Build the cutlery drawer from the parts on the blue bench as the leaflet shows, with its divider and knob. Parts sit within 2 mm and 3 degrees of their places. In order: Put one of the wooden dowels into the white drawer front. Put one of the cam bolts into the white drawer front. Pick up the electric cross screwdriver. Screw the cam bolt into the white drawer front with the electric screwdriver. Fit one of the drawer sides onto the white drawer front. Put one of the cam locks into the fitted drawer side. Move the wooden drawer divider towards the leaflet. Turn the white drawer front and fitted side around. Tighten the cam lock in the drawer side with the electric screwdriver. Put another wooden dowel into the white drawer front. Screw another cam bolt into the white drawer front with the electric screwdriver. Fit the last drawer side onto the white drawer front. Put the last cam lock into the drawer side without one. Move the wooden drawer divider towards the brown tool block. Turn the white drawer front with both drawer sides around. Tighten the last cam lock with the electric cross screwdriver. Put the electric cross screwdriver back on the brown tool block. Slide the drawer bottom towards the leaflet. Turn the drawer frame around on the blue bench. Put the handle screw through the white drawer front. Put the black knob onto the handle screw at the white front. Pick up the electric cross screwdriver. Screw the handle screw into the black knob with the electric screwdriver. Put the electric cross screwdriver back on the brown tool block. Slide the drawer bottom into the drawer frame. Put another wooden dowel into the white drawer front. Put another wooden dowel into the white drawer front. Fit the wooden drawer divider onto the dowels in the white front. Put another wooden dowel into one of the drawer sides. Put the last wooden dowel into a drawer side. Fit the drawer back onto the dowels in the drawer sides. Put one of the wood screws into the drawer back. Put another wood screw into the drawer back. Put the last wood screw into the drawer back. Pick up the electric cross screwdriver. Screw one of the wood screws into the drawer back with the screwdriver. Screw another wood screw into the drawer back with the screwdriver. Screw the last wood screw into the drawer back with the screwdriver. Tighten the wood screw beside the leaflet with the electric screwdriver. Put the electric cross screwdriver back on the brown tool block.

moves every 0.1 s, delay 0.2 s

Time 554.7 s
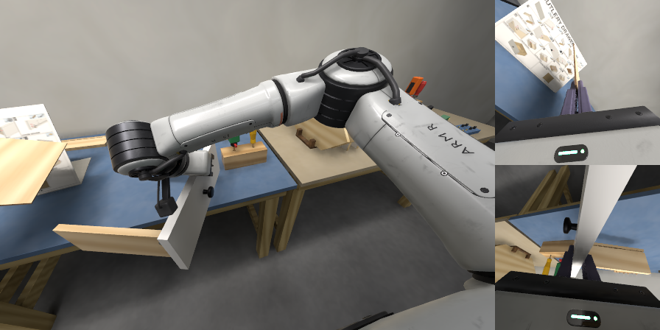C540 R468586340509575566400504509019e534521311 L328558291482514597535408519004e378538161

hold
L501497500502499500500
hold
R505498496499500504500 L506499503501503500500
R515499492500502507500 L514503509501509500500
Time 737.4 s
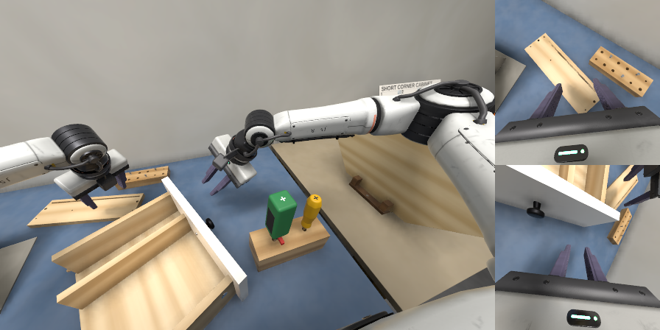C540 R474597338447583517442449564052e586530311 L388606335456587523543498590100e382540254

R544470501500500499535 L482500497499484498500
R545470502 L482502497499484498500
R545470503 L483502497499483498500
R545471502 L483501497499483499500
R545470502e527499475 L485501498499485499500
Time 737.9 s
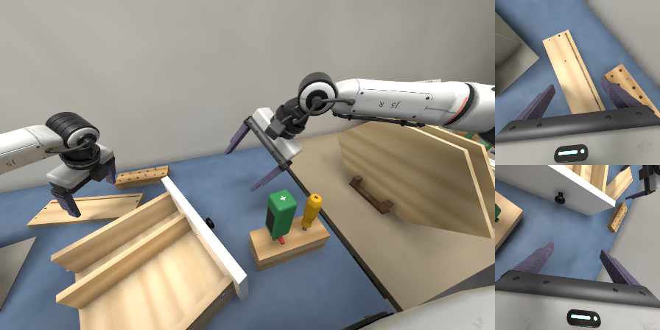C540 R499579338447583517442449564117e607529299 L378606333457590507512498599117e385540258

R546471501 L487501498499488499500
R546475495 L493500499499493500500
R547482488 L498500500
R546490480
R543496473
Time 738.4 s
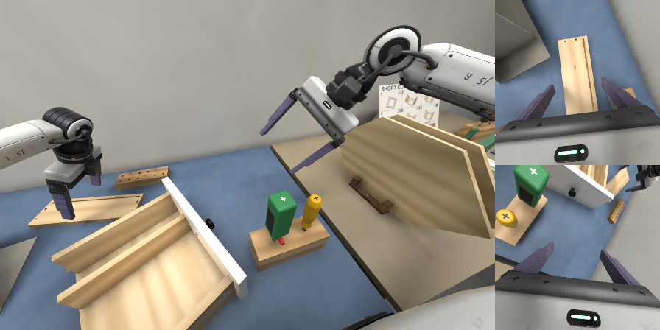C540 R524565337446583517442449563117e621532283 L372607332458591495490501599117e389541262

R535500475
R525501482
R513501491
R504500497
hold
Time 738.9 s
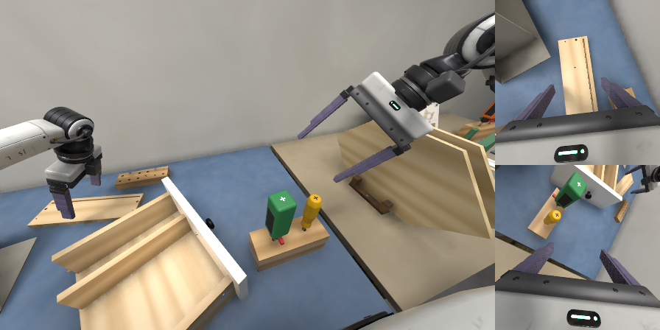C540 R542563326447583517442449564117e629540269 L372606332458590496490500600117e388541261

hold
hold
hold
hold
L498511500
L496521499
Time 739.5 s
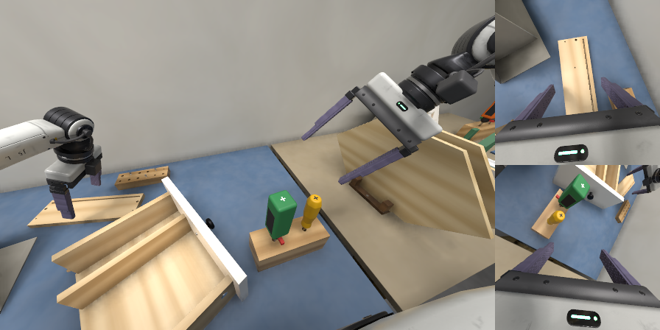C540 R543563325447583517441450564117e629540269 L372606332458590496490500600117e388541261

R500500500 L495525499
L495523500501500500500
L496518500
L497512499
L499506500
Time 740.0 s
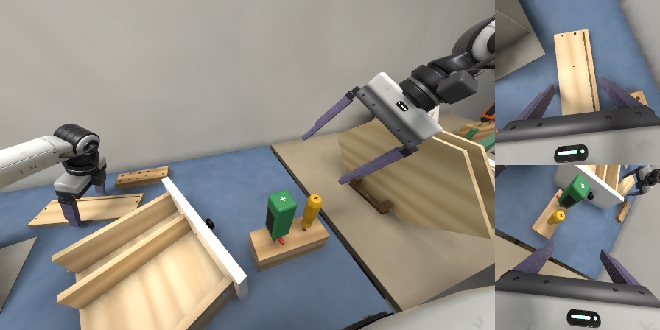C540 R543563325447583517441450564117e629540269 L370618332458591496490500600117e388546261

hold
hold
L500500500500500500460
L500500500500500500460
L500500500500500500460
hold
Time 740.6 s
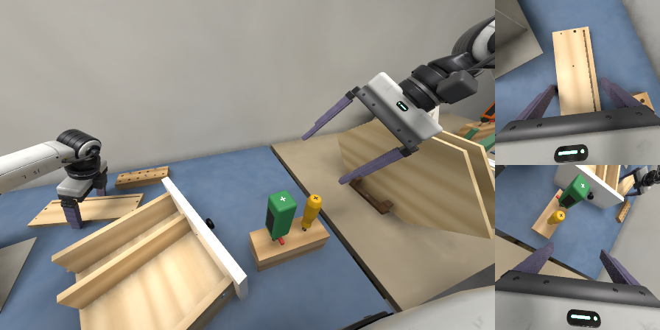C540 R543563325447583517441450564117e629540269 L369620332458591496490500600117e388547261

L500500500500500500460
L500500500500500500490
L500500500500500500490
L500500500500500500490
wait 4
L500489500
L500477500
L500469500
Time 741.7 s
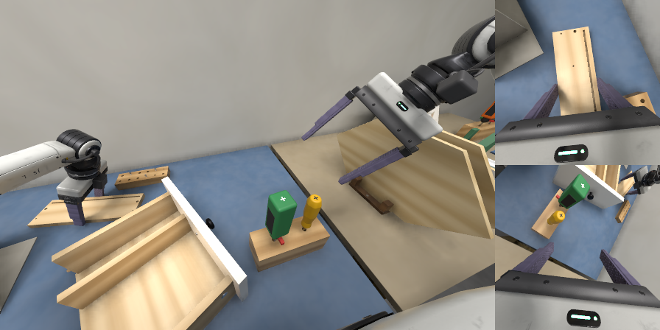C540 R543563325447583517441450564117e630540269 L369618332458591496490500600095e388546261

L501467500
L501460500
L501453500
L501448500
L503448501500501500500
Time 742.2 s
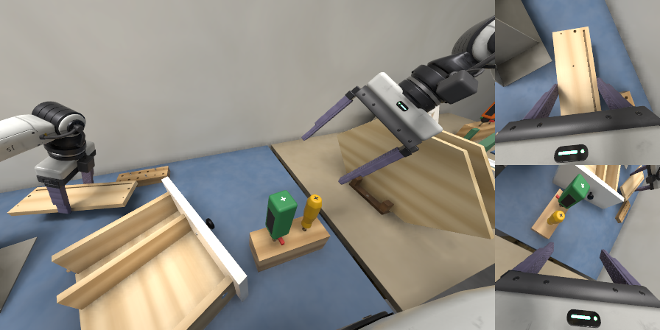C540 R543563325447583517441450564117e629540269 L370598332458591496490500600095e388537260

L509450502500502500500
L517455504500503500500
L532470507500507500500
L545487510500511500500
L551496511500512500500
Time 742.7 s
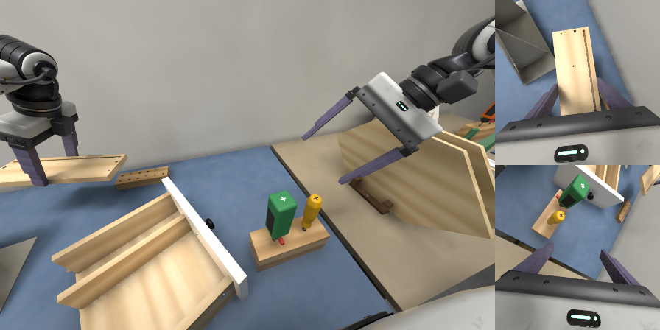C540 R543563325447583517441450564117e629540269 L378574334458591499497500600095e392526262

L552499511499512499500e516492511
L552500511499512498500e517491510
L552500511500512499500
L552499511500512499500
L552499511500512499500
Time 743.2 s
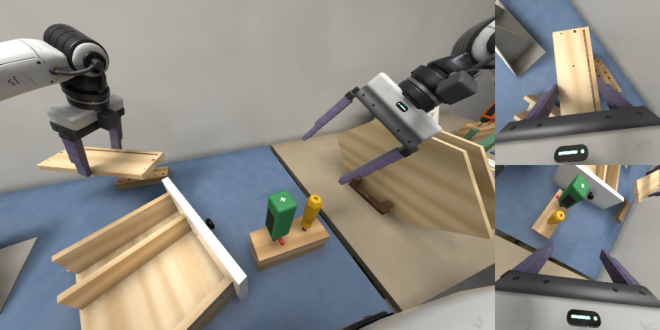C540 R543563325447583517441450564117e630540269 L406574340460591508520500598095e400523267

L551499511500512500500
L552499511501513501500
L552499511501513500500
L552499511500512500500
L551499511500512501500
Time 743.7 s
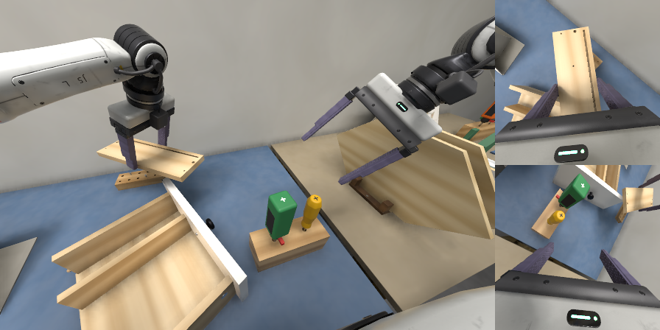C540 R543563325447583517441450564117e629540269 L435574345463591518543500590095e414522275

L551501511501512501500
L546511510501511500500
L538524508501509500500
L523538505501505500500
L509547501500502500500
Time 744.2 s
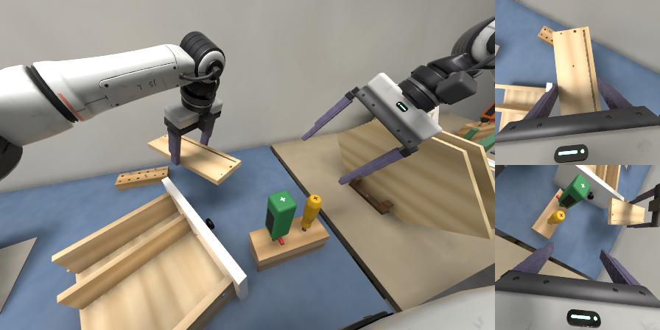C540 R543563325447583517441450564117e629540269 L461579351466591525560500580095e431524280

L502551500
L500549500
L501540500
L501528499
L501514499
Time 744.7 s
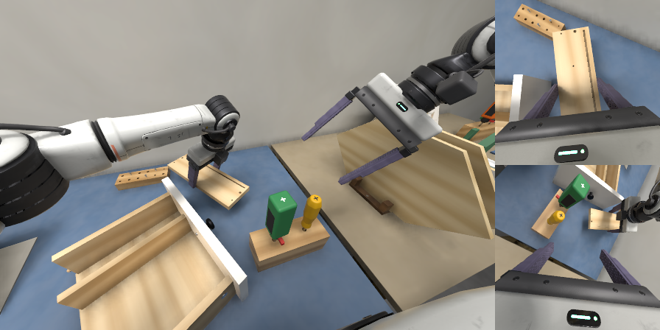C540 R543563325447583517441450564117e629540269 L463605351467591526562500579095e432537282

hold
hold
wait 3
L499498500
hold
hold
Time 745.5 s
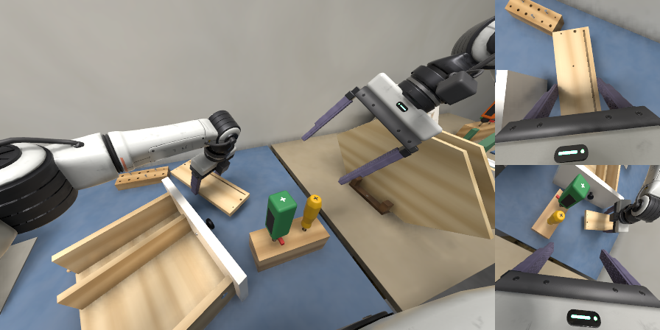C540 R543563325447583517441450564117e629540269 L463609351467591526562500579095e432539282

hold
L501509500
L501518500
L501522499501500501500
L500520499
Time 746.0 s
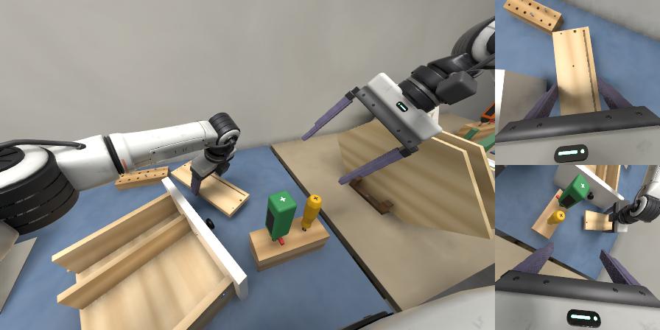C540 R543563325447583517441450564117e629540269 L463612351467591526562500579095e432541282

L501515500
L500509500
hold
L500500500
hold
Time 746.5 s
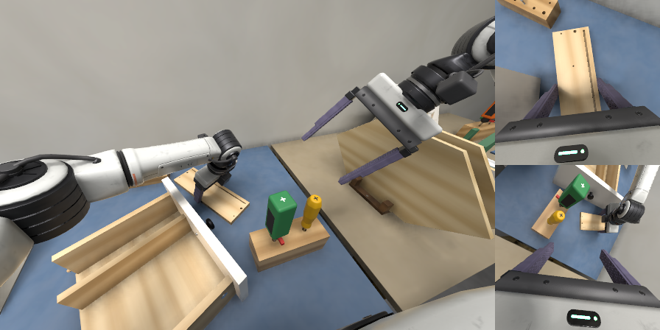C540 R543563325447583517441450564117e629540269 L463620351466590526562500579095e433545282

hold
hold
hold
hold
L501500500
hold
hold
hold
L500501499500500500520
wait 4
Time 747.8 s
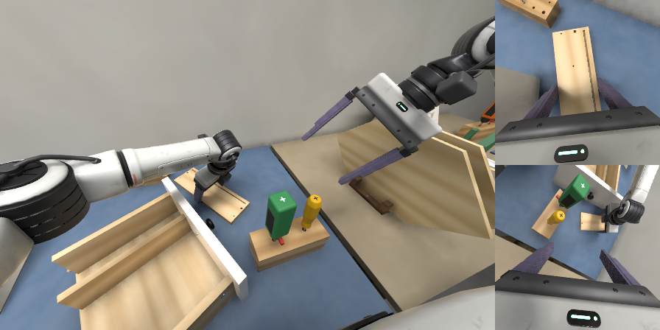C540 R543563325447583517441450564117e629540269 L464620351466590526562500579103e433545282

hold
L500494500
L502484499
L504475498
L504471497
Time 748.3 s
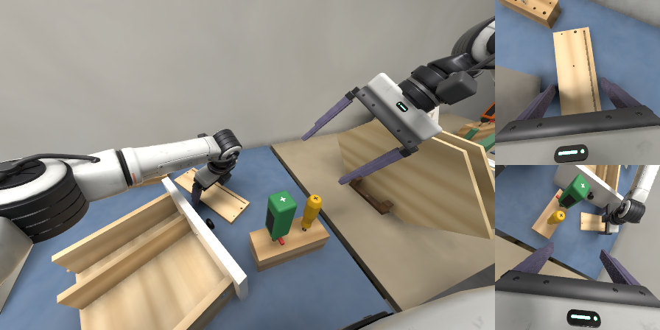C540 R543563325447583517441450564117e630540269 L464617351466590527562500579115e433543282

L501467496
L497463494
L494458494
L493454493
L492452492
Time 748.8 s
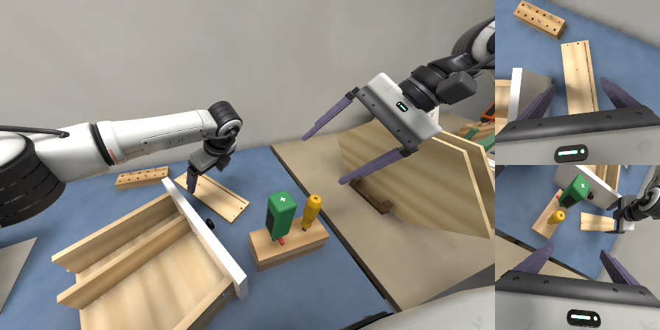C540 R543563325447583517441450564117e630540269 L464597348467590527562499579115e430533281

L492451492
L491451492
L490453490
L483462484e484475487
L473477475e470474480
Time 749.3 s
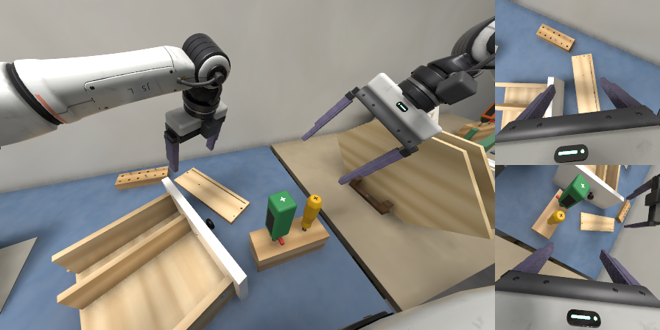C540 R543563325447583517441450564117e629540269 L459571344467590527562499579115e425519277

L465490469e460478475
L463497466e458488475
L463500465
L464501465
L468501470
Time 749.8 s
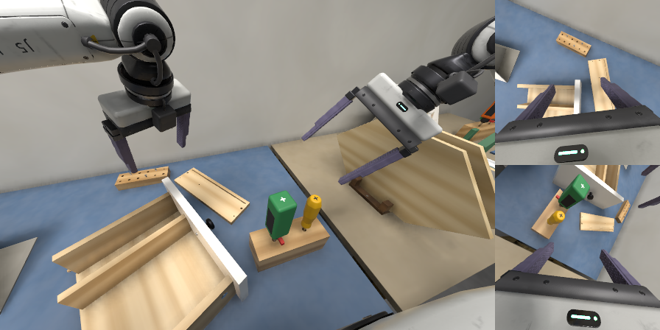C540 R543563325447583517441450564117e629540269 L441564327467590528562499578115e404510264

L475501477
L485501485
L494501494
hold
hold
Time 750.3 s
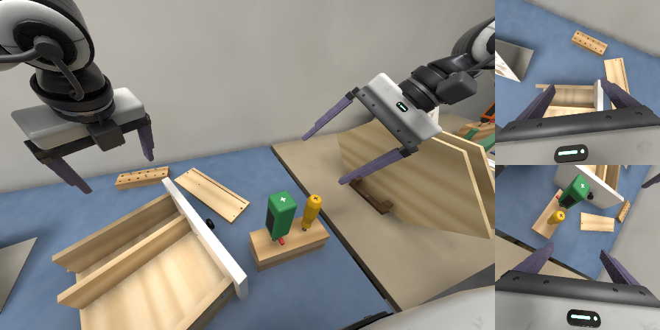C540 R543563325447583517442450564117e630540269 L430564317467590527562499579115e392511255

L500500500
R498501500500499500500
R492506502502494497500
R484511503504489494500
R479514504506487493500
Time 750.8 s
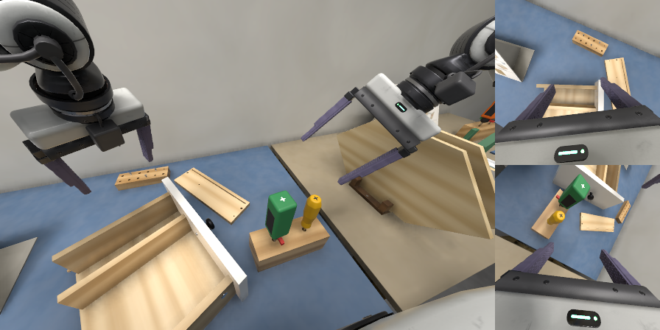C540 R541565326448584516438450561117e629539270 L430564317466590527562500579115e392511255

R478516505506486492500
R478516504506485492500
R477516505506485492500
R477516505506485493500e481486523
R477516505506484493500e480489523
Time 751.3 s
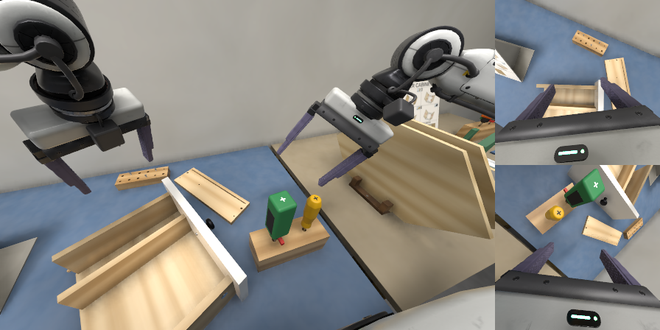C540 R529573328457590512418456536117e621533284 L430564317466590527562500579115e392511255

R478515505505484493500e477491524
R478516504504485493500
R477516504505485493500
R477515505505484493500
R477515505504484493500
